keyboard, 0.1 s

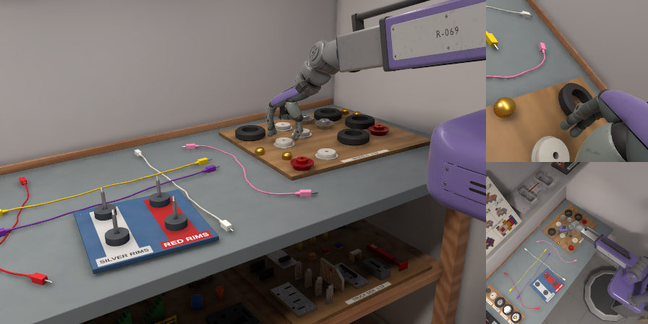R 91 404 1202, 0 100 0, -79 0 62, 56, tips 15 12 122, 24 83 123, 6 83 123, -8 31 78, -19 32 70. Base. Camera 447, -1 37 93, 100 3 0

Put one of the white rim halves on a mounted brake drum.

> f5 x7 thumb 0 4 0 index 0 -5 0 middle 0 -3 0
